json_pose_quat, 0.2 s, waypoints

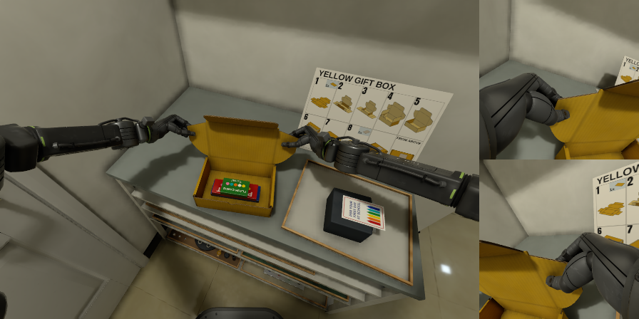R 601 -142 935, 22 84 -49, 97 -25 0, 10, tips 13 19 104, 17 39 104, 4 44 105, -11 43 102, -23 44 92. L 637 154 935, 1 -86 -51, -100 -1 0, 0, tips 13 -30 105, 17 -43 106, 3 -43 106, -10 -46 102, -24 -44 92. Base. Camera 130 0 1420, 63 0 -78, 0 -100 0
{"right": {"position": [0.601, -0.142, 0.935], "rotation": [0.308, -0.685, -0.528, -0.397], "gripper": 0.010, "thumb": [0.013, 0.019, 0.104], "index": [0.017, 0.039, 0.104], "middle": [0.004, 0.044, 0.105], "ring": [-0.011, 0.043, 0.102], "little": [-0.023, 0.044, 0.092]}, "left": {"position": [0.637, 0.154, 0.935], "rotation": [0.349, 0.618, -0.609, 0.354], "gripper": 0.000, "thumb": [0.013, -0.030, 0.105], "index": [0.017, -0.043, 0.106], "middle": [0.003, -0.043, 0.106], "ring": [-0.010, -0.046, 0.102], "little": [-0.024, -0.044, 0.092]}, "base": [0.000, 0.000, 0.000]}

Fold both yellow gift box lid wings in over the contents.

{"right": {"position": [0.613, -0.135, 0.935], "rotation": [0.312, -0.678, -0.537, -0.392], "gripper": 0.000, "thumb": [0.014, 0.039, 0.099], "index": [0.016, 0.032, 0.101], "middle": [0.004, 0.039, 0.103], "ring": [-0.011, 0.038, 0.102], "little": [-0.023, 0.039, 0.092]}, "left": {"position": [0.639, 0.163, 0.935], "rotation": [0.343, 0.629, -0.598, 0.360], "thumb": [0.014, -0.046, 0.098], "index": [0.016, -0.034, 0.102], "middle": [0.004, -0.037, 0.102], "ring": [-0.010, -0.038, 0.102], "little": [-0.023, -0.040, 0.092]}}
